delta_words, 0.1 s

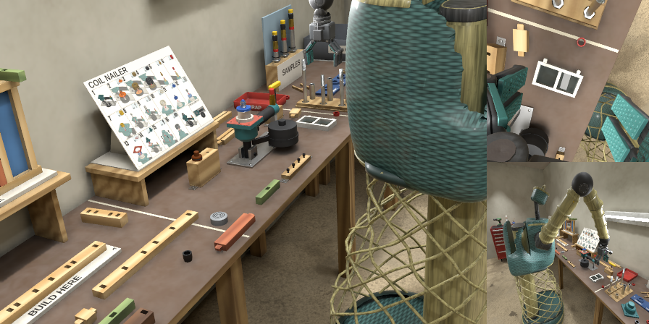R 240 612 2138, 0 100 -1, 87 0 -50, 100. Base. Camera 845, -4 42 91, 100 9 0

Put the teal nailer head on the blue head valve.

R right 40 down 3 away 41 tipaway 1 cw 12 tipright 1 B500500500
